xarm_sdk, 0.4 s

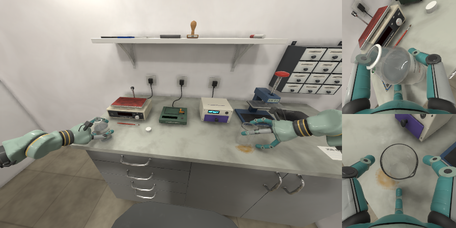R 554 -323 65, 46 56 -68, 45 -82 -37, 113, tips 0 -65 146, 56 32 146, -56 32 146. L 510 397 56, 84 -36 -41, -46 -88 -16, 55, tips 0 32 150, 29 -18 148, -33 -24 148. Camera 112 12 449, 82 10 -56, 13 -99 0
right.set_servo_cartesian([554.2, -323.1, 65.2, -151.8, -39.1, 10.1])
right.set_gripper_position(679)
right.move_thumb(0.0, -65.2, 146.4)
right.move_index(55.9, 32.2, 146.3)
right.move_middle(-55.9, 32.2, 146.3)
left.set_servo_cartesian([510.1, 397.2, 56.2, -158.3, -64.2, -47.2])
left.set_gripper_position(332)
left.move_thumb(0.0, 32.1, 149.7)
left.move_index(28.6, -18.2, 147.7)
left.move_middle(-33.2, -24.4, 147.7)

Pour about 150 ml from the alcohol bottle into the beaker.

right.set_servo_cartesian([554.3, -323.1, 65.2, -151.8, -39.1, 10.1])
right.set_gripper_position(531)
right.move_thumb(0.0, -51.2, 146.4)
right.move_index(44.6, 26.0, 146.3)
right.move_middle(-44.6, 26.0, 146.3)
left.set_servo_cartesian([510.7, 394.2, 59.4, -158.3, -64.2, -47.2])
left.set_gripper_position(243)
left.move_thumb(0.0, 17.0, 145.9)
left.move_index(24.3, -13.6, 147.4)
left.move_middle(-25.3, -14.7, 145.3)
